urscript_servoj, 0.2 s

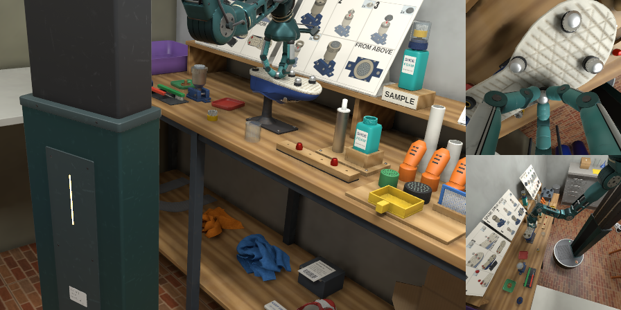R joints 8 22 90 8 -73 169, 565 -50 178, 0 0 -100, -100 -7 0, 11, tips 0 -14 151, 11 7 152, -13 7 152. Torso joints 830. Base. Camera -752 -641 504, 81 44 -38, 50 -86 6
servoj([0.1322, 0.3923, 1.5653, 0.1402, -1.2702, 2.9417])
rq_move(235)
set_thumb([0.000, -0.014, 0.151])
set_index([0.011, 0.007, 0.152])
set_middle([-0.013, 0.007, 0.152])
set_torso([0.830])
set_base([0.000, 0.000, 0.0000])

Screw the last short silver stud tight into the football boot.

servoj([0.1294, 0.3921, 1.5658, 0.1369, -1.2694, 2.9464])
rq_move(255)
set_thumb([0.000, -0.004, 0.146])
set_index([-0.002, 0.000, 0.144])
set_middle([0.000, -0.001, 0.144])
set_base([0.000, 0.000, 0.0002])
